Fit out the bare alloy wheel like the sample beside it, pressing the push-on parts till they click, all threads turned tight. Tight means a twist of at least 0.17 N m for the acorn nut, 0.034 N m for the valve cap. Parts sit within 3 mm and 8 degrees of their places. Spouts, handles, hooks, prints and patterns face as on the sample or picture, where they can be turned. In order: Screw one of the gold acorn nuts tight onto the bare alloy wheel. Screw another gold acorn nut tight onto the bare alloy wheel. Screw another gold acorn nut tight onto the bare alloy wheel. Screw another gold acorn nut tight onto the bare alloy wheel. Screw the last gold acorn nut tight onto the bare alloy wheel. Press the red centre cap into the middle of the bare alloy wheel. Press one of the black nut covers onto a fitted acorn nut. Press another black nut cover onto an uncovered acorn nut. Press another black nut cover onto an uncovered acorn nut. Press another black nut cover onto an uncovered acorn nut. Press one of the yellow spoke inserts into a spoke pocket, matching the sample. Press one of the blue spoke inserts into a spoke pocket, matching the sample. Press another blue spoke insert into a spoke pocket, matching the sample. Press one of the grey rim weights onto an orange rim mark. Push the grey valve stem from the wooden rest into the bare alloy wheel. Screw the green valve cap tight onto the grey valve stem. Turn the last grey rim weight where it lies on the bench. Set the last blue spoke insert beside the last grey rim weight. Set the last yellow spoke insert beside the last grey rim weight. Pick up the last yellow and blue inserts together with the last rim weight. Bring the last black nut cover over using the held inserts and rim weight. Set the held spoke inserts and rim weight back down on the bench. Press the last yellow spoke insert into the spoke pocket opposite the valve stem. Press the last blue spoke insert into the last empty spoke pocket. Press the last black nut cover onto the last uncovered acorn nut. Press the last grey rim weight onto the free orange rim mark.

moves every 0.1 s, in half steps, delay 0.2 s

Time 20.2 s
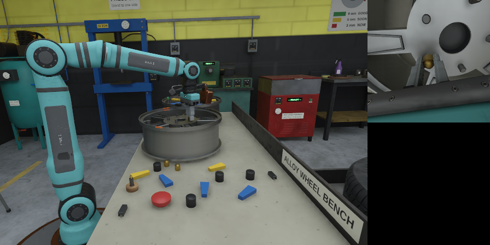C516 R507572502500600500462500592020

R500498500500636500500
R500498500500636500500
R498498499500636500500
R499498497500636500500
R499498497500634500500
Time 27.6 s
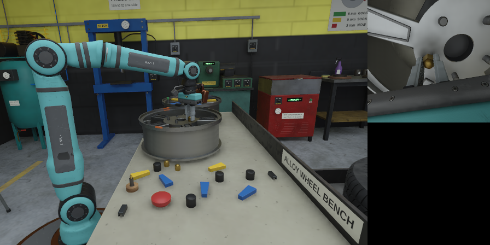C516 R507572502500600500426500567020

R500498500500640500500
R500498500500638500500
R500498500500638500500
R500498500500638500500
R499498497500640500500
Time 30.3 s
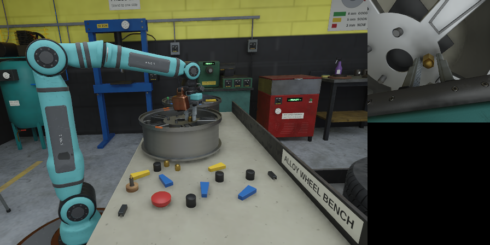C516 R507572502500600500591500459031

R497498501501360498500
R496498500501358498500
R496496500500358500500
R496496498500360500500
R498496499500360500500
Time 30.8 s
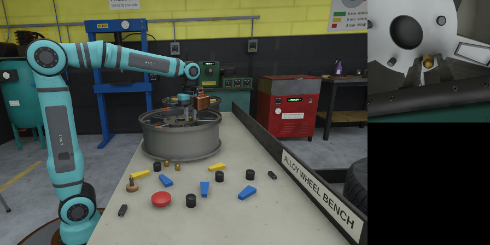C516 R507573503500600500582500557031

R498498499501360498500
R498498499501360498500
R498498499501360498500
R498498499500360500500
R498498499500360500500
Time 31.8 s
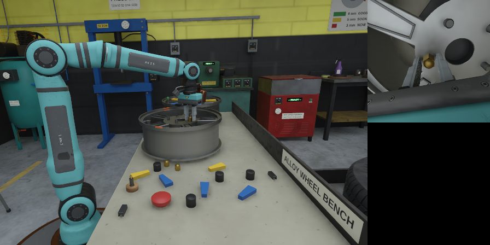C516 R507572502500600500412500548031

R498498499502428501500
R498498499500464500500
hold
hold
R497498501500500500469
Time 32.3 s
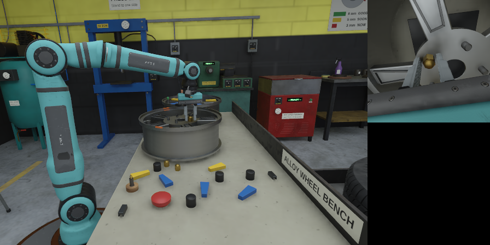C516 R508572502500600500401500487031

hold
hold
hold
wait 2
R498496499500518500500
R498496499500536500500
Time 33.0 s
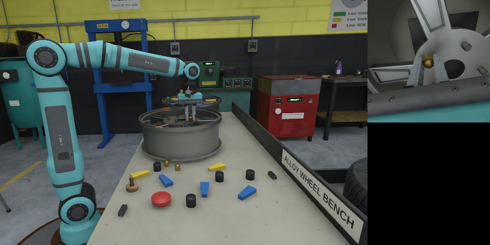C516 R507572503500600500401500487020

R498498499500554500500
R498498499500558500500
R498498499500550500500
R498498499500538500500
R498496499500528500500
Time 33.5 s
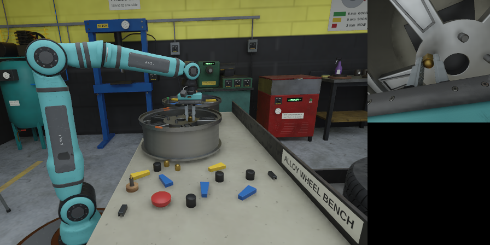C516 R507572503500600500401500512020

R498496499500522500500
R498496499500522500500
R498496499500522500500
R498496499500522500500
R498496499500522500500
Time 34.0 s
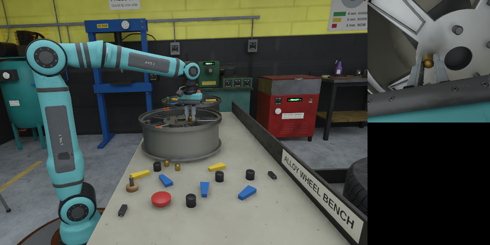C516 R507572503500600500406500534020

R498496499500522500500
R498496499500522500500
R498498499500522500500
R498498499500524500500
R498498499500536500500
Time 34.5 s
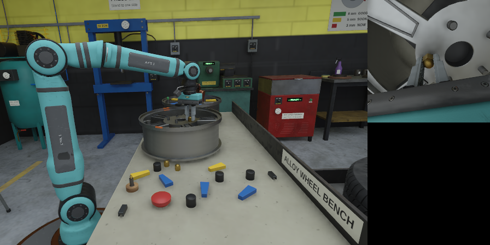C516 R507573502500600500413500550020

R498498499500498500500
hold
hold
hold
hold
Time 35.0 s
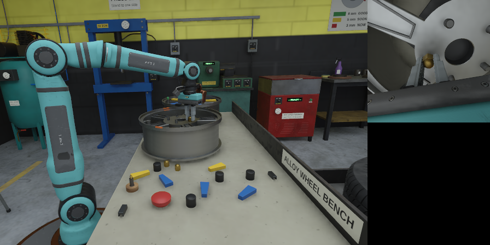C516 R507573502500600500416500554020

R498498499500512500500
R498498499500522500500
R498498499500530500500
R498498499500528500500
R498498499500522500500
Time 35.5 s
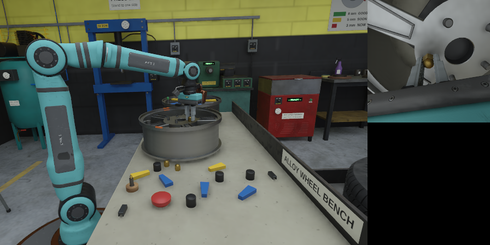C516 R507573502500600500418500558020

R498498499500516500500
R498498499500514500500
R498498499500514500500
R498498499500514500500
R498498499500512500500
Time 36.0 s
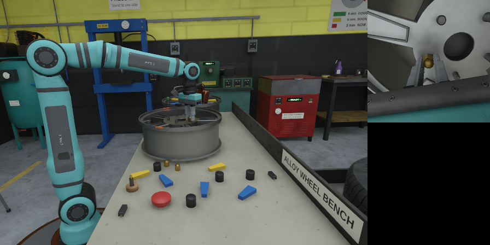C516 R507573502500600500428500570020

R498498499500512500500
R498498499500512500500
R498498499500514500500
R498498499500512500500
R498498499500510500500
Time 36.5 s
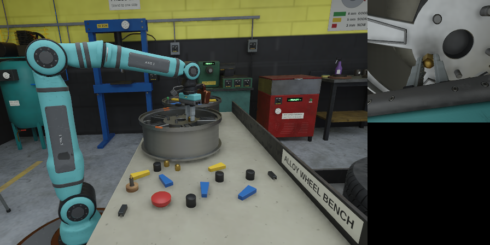C516 R507573502500600500435500576020

R498498499500508500500
hold
R498498499500506500500
R498498499500506500500
hold
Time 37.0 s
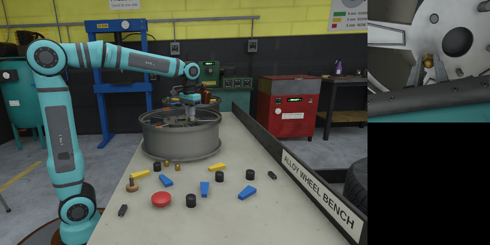C516 R507573502500600500440500580020

R498498499500506500500
hold
R498498499500506500500
hold
R498498499500506500500
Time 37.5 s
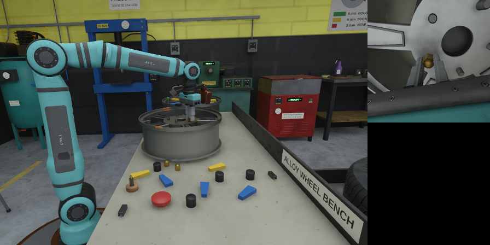C516 R507573502500600500442500581020

R498498499500506500500
R498498499500508500500
R498498499500510500500
R498498499500512500500
R498498499500514500500
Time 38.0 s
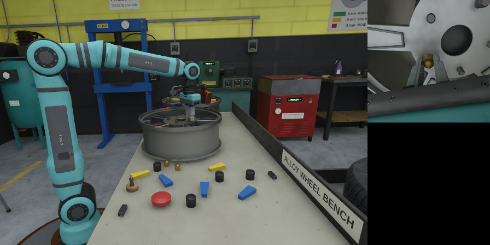C516 R507573502500600500445500584020

R498498499500514500500
R498498499500500500500
hold
hold
hold
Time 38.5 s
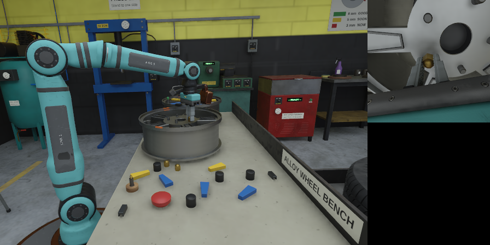C516 R507573502500600500449500586020

hold
R498498499500502500500
R498498499500506500500
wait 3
R498498499500504500511
hold
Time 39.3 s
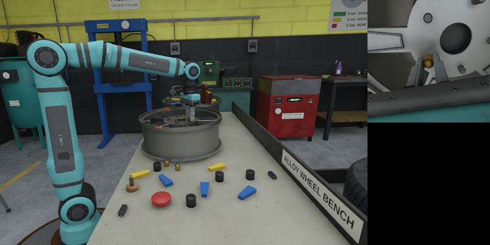C516 R507573503500600500450500586020

hold
hold
hold
hold
R497476496501498498500
R496452494501494498500
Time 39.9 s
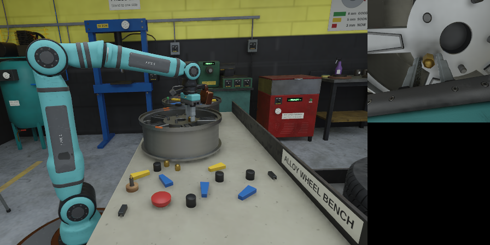C516 R508573502500600500451500587031

R497418483502486496500
R499400470502476496500
R502404445506452492500
R502426423510428489510
R502458410515406487500
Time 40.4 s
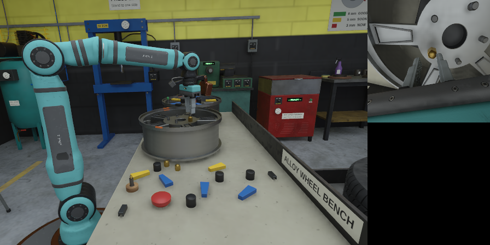C516 R508560499501600501443500582031

R502478410517396488500
R500494415521392490500
R499502417520390492500
R494508417520390496500
R493512414518388500500
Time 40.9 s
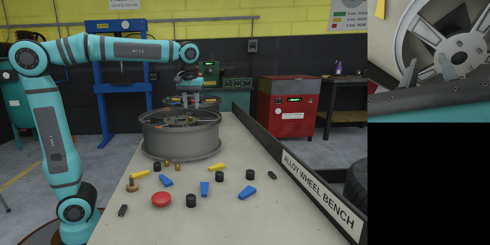C516 R509553482504599515404499528041

R492520411514386503500
R492526404513382504500
R490540399510382507500
R487554395509384509500
R484578403509402513500
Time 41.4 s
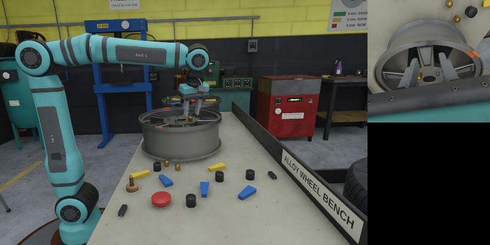C516 R508557463487596524414501448041

R480600419510428516500
R473616442508456520500
R467624463506474519500
R462616481505484516500
R462600492505488513500
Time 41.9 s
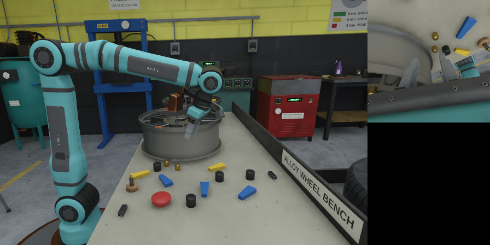C516 R504575446465592518457501410041

R465576498502490510500
R473556500
R481532502501496503500
R491514500
hold
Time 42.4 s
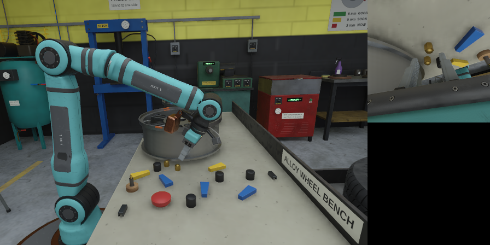C516 R498594445456588517464500407041

hold
hold
R490512502498500499500
R484526505
R479536507
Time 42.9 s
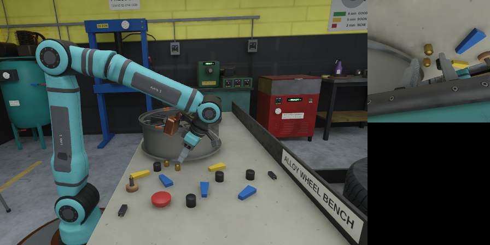C516 R497595445456588518464501407041

R479536507
R479534507
R481532506
R484528505
R487522505
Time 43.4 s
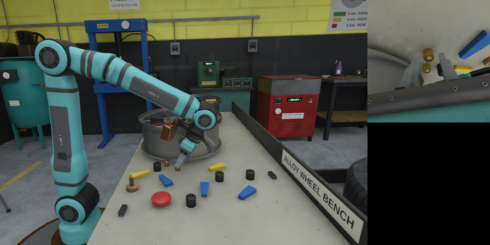C516 R493603446456588517464500407041

R490514502
R493506501
R496502500
hold
R497498501500500500460
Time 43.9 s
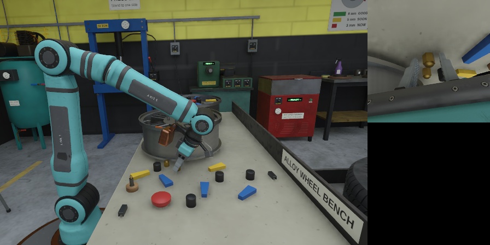C516 R491607447456588517464500407041

hold
hold
hold
hold
hold
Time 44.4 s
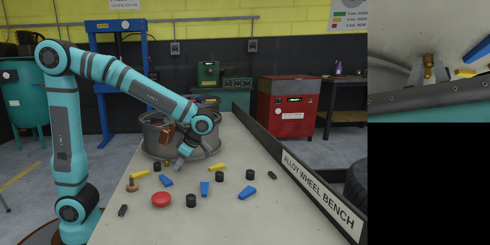C516 R491607447456588517464500407020

R505480494
R513460491500502500500
R524430487499504497500
R528410489
R530392493498508495500
R528380498498510495500
R522372509495514491500
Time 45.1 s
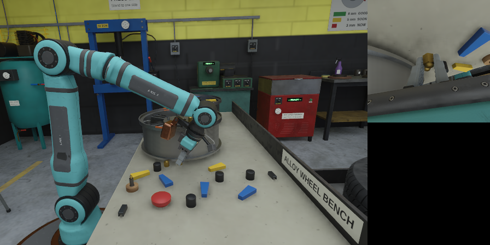C516 R494600446457588517463500407020

R514368521496516489500
R506368537495518488500
R500372549495518491500
R491382567497516496500
R483394583502514501500
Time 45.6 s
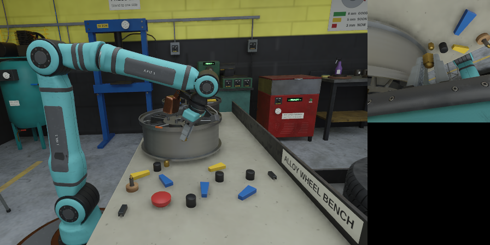C516 R499575447463591518455500410020

R477412600507512508500
R471424613510514512500
R468440623510520512500
R469452630509528509500
R468470632506534505500
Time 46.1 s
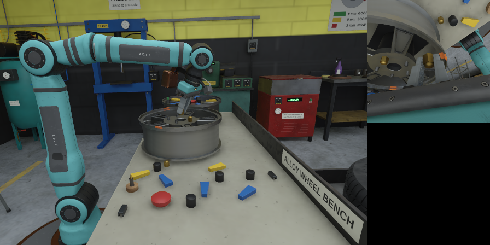C516 R497551466465591522445500416020

R470492628505534503500
R477536600504526502500
R484576568504516500500
R491598536502508501500
R494596517
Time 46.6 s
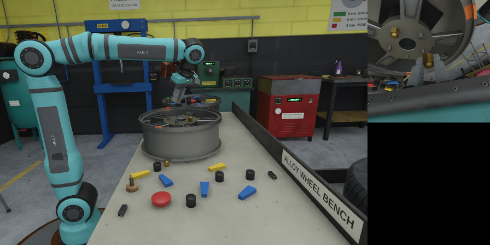C516 R492546490467589532430499428020

R496574507500502500500
R496552503
R497526501
hold
hold
